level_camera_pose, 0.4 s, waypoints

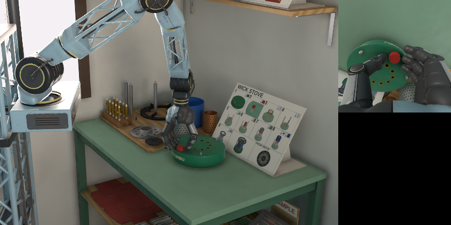R 52 835 1897, 0 100 0, -91 0 41, 41, tips 0 -33 176, 30 31 178, 0 31 178, -30 31 178. Base. Camera 1717, 0 34 94, 100 -1 0
R513709724500600500409500541041t500500500i500500500m500500500r500500500 B500500500

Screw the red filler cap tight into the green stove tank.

R513709724500600500404500472031t500505500i500496501m500494500r500495500
